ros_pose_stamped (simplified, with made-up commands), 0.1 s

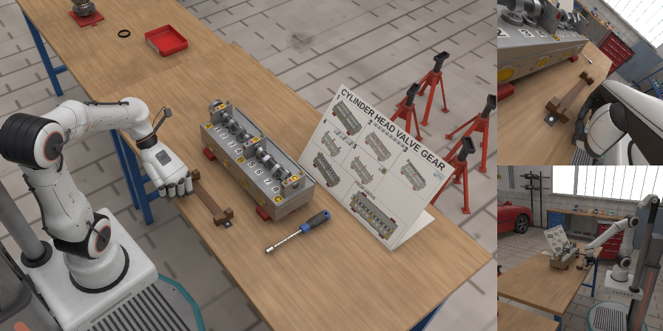R 375 43 8, 0 0 -100, 8 -100 0, 0, tips 24 53 155, 26 78 157, 9 63 95, -14 58 84, -30 58 76. Base. Camera -43 -783 1178, 43 49 -76, 75 -66 0
pose: {position: {x: 0.3745, y: 0.0425, z: 0.0084}, orientation: {x: 0.999, y: 0.041, z: -0.001, w: 0.001}}
gripper: {position: 0.0000}
thumb: {thumb_x: 0.0245, thumb_y: 0.0531, thumb_z: 0.1547}
index: {index_x: 0.0260, index_y: 0.0778, index_z: 0.1570}
middle: {middle_x: 0.0091, middle_y: 0.0626, middle_z: 0.0947}
ring: {ring_x: -0.0142, ring_y: 0.0583, ring_z: 0.0844}
little: {little_x: -0.0305, little_y: 0.0579, little_z: 0.0764}
base: {forward: 0.0000, left: 0.0000, turn_left: 0.000}

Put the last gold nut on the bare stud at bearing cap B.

pose: {position: {x: 0.3740, y: 0.0423, z: 0.0181}, orientation: {x: 0.999, y: 0.042, z: -0.002, w: 0.001}}
thumb: {thumb_x: 0.0251, thumb_y: 0.0560, thumb_z: 0.1536}
index: {index_x: 0.0266, index_y: 0.0747, index_z: 0.1551}
middle: {middle_x: 0.0091, middle_y: 0.0622, middle_z: 0.0963}
ring: {ring_x: -0.0147, ring_y: 0.0594, ring_z: 0.0852}
little: {little_x: -0.0293, little_y: 0.0574, little_z: 0.0771}
base: {forward: -0.0001, left: 0.0000, turn_left: 0.000}
